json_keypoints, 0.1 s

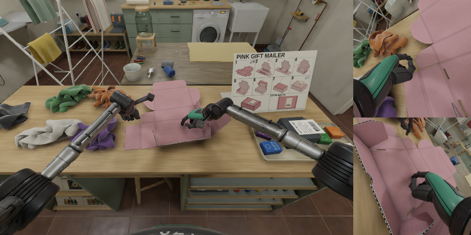R 530 -82 13, -3 -2 -100, 70 71 -4, 0, tips 33 78 94, 29 110 121, 5 40 64, -10 38 59, -22 37 54. L 552 194 29, -13 -9 -99, -91 -37 15, 0, tips 33 -78 95, 29 -110 121, 6 -40 64, -10 -37 59, -22 -38 54. Base. Head 0 46. Camera 88 -1 571, 68 0 -73, 0 -100 0
{"right": {"points": [534.1, -80.0, 132.9, 522.9, -89.4, 13.4, 536.9, -75.1, 12.7], "thumb": [32.5, 78.1, 94.5], "index": [28.8, 109.7, 121.5], "middle": [5.4, 40.3, 63.8], "ring": [-10.1, 37.8, 58.5], "little": [-22.0, 37.4, 54.3]}, "left": {"points": [567.3, 205.0, 147.4, 543.1, 189.9, 30.4, 561.4, 197.4, 27.3], "thumb": [33.2, -78.0, 94.5], "index": [28.9, -110.0, 121.1], "middle": [5.5, -40.2, 63.8], "ring": [-9.6, -37.4, 58.7], "little": [-22.1, -37.5, 54.2]}, "base": [0.0, 0.0, 0.000], "head": [0.001, 0.798]}

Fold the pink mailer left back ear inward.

{"right": {"points": [536.6, -76.9, 116.2, 520.2, -92.6, -2.1, 534.2, -78.4, -4.2], "thumb": [32.6, 78.2, 94.6], "index": [27.5, 104.7, 123.3], "middle": [5.4, 40.4, 63.7], "ring": [-10.2, 37.8, 58.5], "little": [-21.5, 37.6, 54.5]}, "left": {"points": [570.7, 205.2, 144.1, 546.1, 190.0, 27.2, 564.4, 197.5, 24.1], "thumb": [33.1, -78.1, 94.3], "index": [28.9, -110.6, 120.8], "middle": [5.5, -39.8, 63.9], "ring": [-9.6, -37.5, 58.6], "little": [-21.9, -37.4, 54.8]}, "head": [0.003, 0.797]}
